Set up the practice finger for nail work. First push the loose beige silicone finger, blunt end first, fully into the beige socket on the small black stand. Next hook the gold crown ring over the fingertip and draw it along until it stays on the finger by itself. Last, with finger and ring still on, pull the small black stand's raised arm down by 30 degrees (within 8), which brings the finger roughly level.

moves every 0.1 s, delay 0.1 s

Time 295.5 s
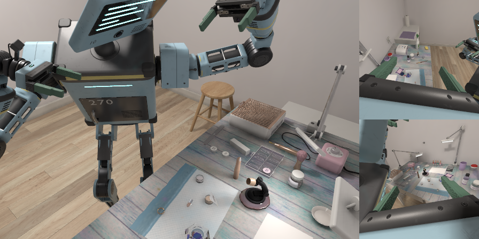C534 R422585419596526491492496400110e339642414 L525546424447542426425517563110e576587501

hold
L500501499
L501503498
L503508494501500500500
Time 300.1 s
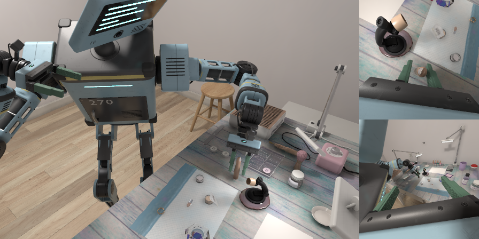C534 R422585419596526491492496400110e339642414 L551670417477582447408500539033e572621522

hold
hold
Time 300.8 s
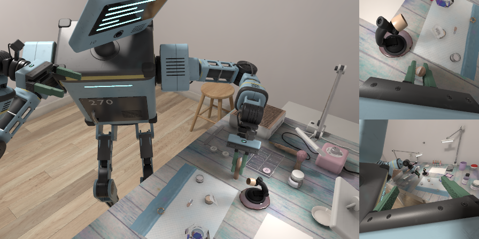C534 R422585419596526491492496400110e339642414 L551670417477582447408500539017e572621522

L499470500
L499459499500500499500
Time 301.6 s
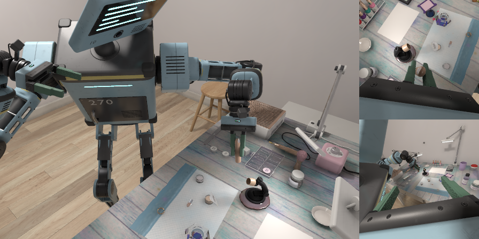C534 R422585419596526491492496400110e339642414 L548646412501585447406519529017e576614512

L490499489500491484500
L489499489500491483500
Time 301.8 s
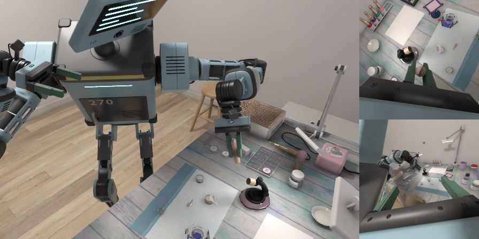C534 R422585420596526491492496400110e339642414 L545645410514584448407530523017e578609504

L489499489501491484500
L490499490501491486500
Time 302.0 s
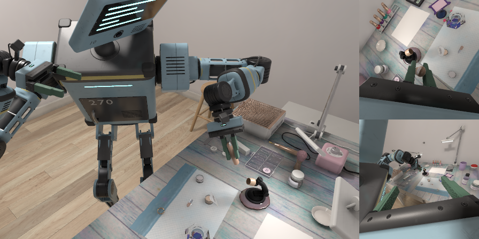C534 R422585420596526491492496400110e339642414 L543645407528581449411541517017e578603494

L493499493500494489500e492485461
L495498496499497493500
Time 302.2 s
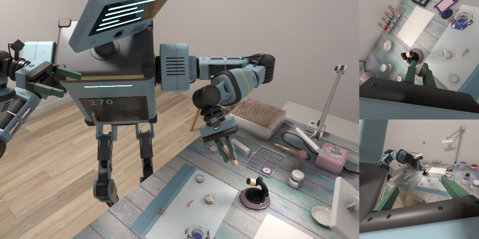C534 R422585419596526491492496400110e339642414 L541645405540578452415551512017e577597482

L498499499500498497500
hold
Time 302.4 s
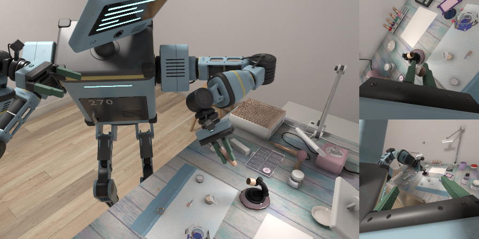C534 R422585419596526491492496400110e339642414 L540645404546576453418556509017e576595477

hold
L500502496500500499500
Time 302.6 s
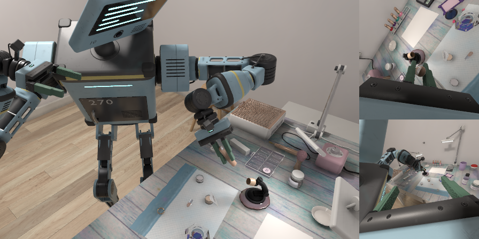C534 R422585419596526491492496400110e339642414 L540645404547575454418556509017e576595475

L501503491501501497500
L501505484502501494500
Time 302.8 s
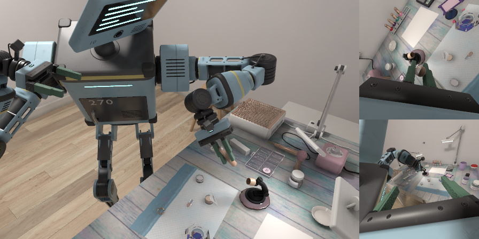C534 R422585420596526491492496400110e339642414 L540645404547575454418557509017e575594475

L501507478502501492500
L502509474502501491500
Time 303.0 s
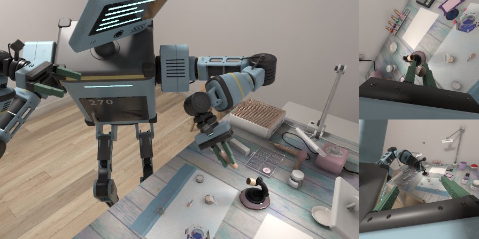C534 R422585420596526491492496400110e339642414 L540646400550574454421560510017e574593471

L504510474502501491500
L507509481502501493500
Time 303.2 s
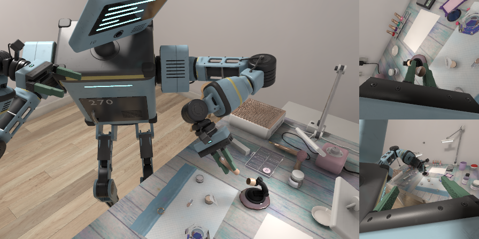C534 R422585419596526491492496400110e339642414 L541648395555571455425565512017e571592464

L509508489501500496500
L508505496500500498500
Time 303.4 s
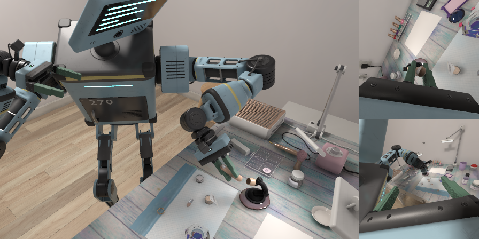C534 R422585419596526491492496400110e339642414 L542650390558569456429569513017e569591459

L505504500
L503501501
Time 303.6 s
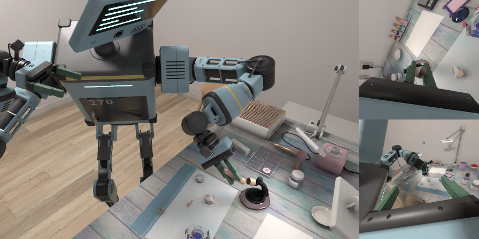C534 R422585419596526491492496400110e339642414 L544651389559568457430570513017e569591459

hold
hold
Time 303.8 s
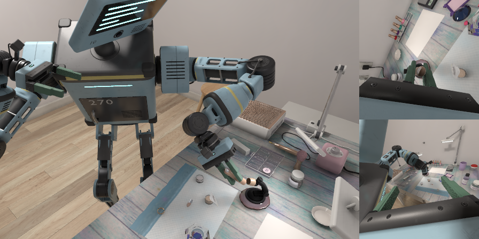C534 R422585419596526491492496400110e339642414 L545652389560568456430570514017e570592459

L500500500
Le501503501
L501501500
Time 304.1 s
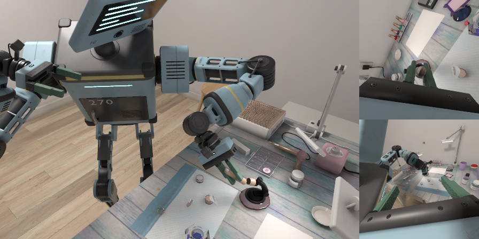C534 R422585419596526491492496400110e339642414 L545652389560568456430570514017e570592460

L503501501
L506500502
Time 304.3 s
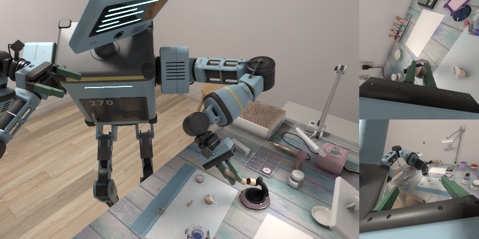C534 R422585419596526491492496400110e339642413 L545652389559568456430570514017e570593460

L508501502501500499500
L508500502501500496500
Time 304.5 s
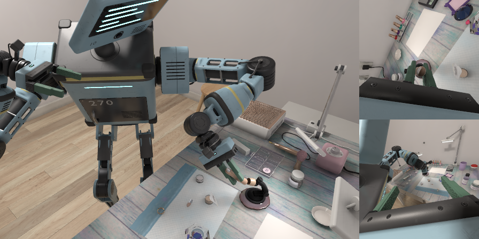C534 R422585419596526491492496400110e339642413 L546652390560567456430570514017e570593461

L506499501501500493500
L503500501502500491500
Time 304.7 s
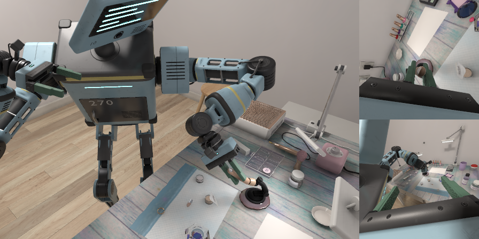C534 R422585420596526491492496400110e339642413 L548652390561566457432572514017e571593462

L501503500502500490500
L500504500502500489500
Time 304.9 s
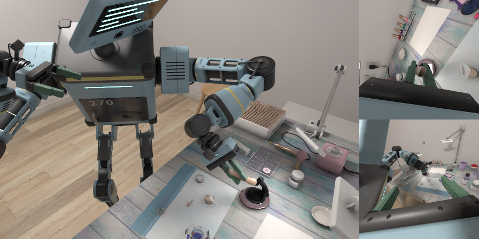C534 R422585419596526491492496400110e339642413 L549652390565563458437576515017e570593460

L500504500502500489500
L500504500502500490500
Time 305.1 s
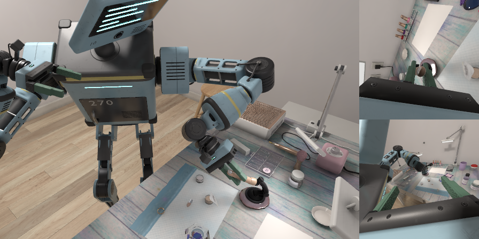C534 R422585420596526491492496400110e339642413 L549653390570558459443580517017e568592456

L500504500502500491500e488495483
L501505500501500493500e491492487
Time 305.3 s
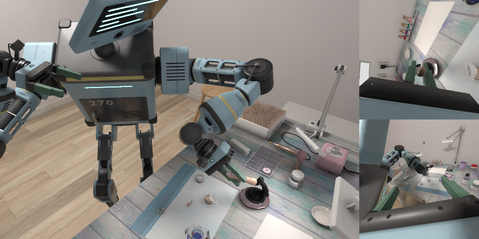C534 R422585419596526491492496400110e339642413 L549654390574553460449584518017e566592452

L503505500501500495500e493494491
L504506501501500497500e496496495
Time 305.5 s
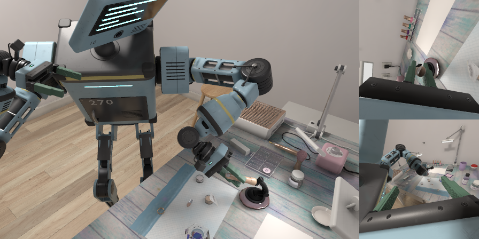C534 R422585419596526491492496400110e339642414 L549655390577549460454587519017e564591449

L505506501e497495498
L505506500500500501500e500498501
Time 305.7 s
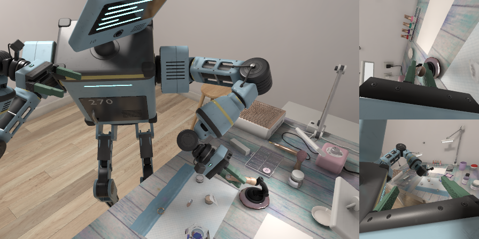C534 R422585420596526491492496400110e339642414 L550656391579547461457588520017e562590448

L504505500500500502500
L506506501500500503500
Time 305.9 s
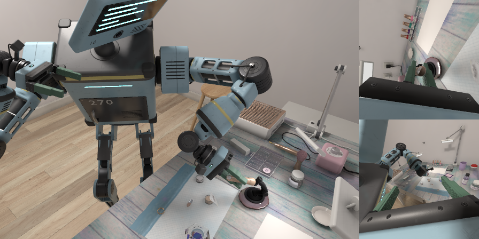C534 R422585420596526491492496400110e339642414 L550657391579547461457588519017e562589447

L507508501500500504500
L507509501
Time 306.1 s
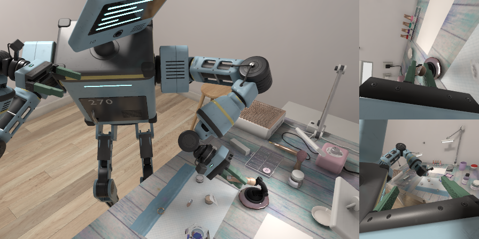C534 R421585420596526491492496400110e339642414 L551657391578548460456588519017e563589448

L507510502
hold
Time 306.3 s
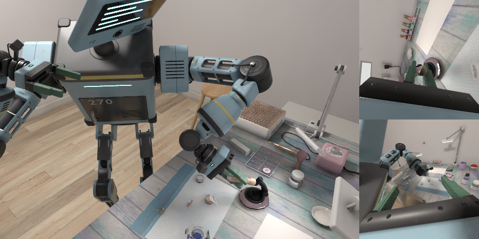C534 R421585420596526491492496400110e339642414 L551657391577549460455587519017e563589449

hold
hold
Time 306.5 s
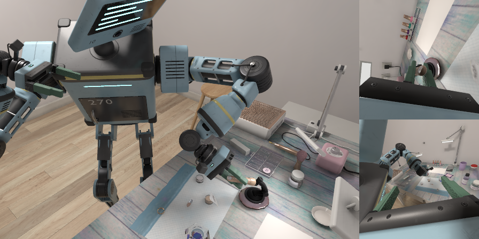C534 R421585420596526491492496400110e339642414 L551657391578548459455587519017e563589449

L508510502501499503500
hold
L509511503501499504500
